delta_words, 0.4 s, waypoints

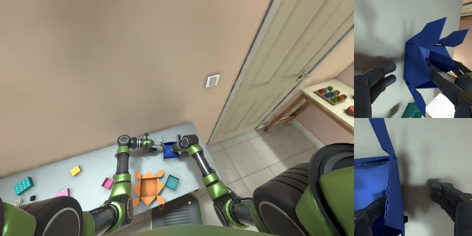R 26 879 349, 10 98 17, 99 -12 8, 60, tips 0 -40 146, 12 37 146, -12 38 147. L -122 830 347, 61 79 6, 79 -61 9, 60, tips 0 40 145, 12 -38 146, -12 -37 146. Base. Camera 903, 0 81 59, 100 0 0

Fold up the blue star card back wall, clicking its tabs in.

R right 1 down 7 near 1 tipaway 0 open 8t500492500i500500500m500499500 L left 4 tipleft 1 close 1t500498500i500500500m500500500 B500500500
